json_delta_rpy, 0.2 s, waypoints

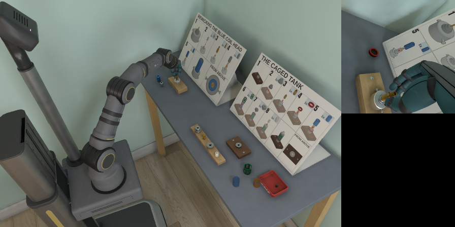R 512 406 897, 1 0 -100, 73 68 1, 11, tips 13 26 105, 20 51 105, 6 48 106. Base. Camera 192 -771 1852, 15 69 -71, 94 -32 -10

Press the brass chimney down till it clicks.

{"arm": {"position": {"x": -2.0, "y": -4.6, "z": 17.4}, "grip": 0.22, "thumb": {"thumb_x": 0.1, "thumb_y": -2.2, "thumb_z": 0.0}, "index": {"index_x": 0.0, "index_y": 3.6, "index_z": 0.0}, "middle": {"middle_x": 0.0, "middle_y": 5.8, "middle_z": 0.0}}, "base": {"forward": 0.1, "left": -0.3, "turn_left": 0.0}}
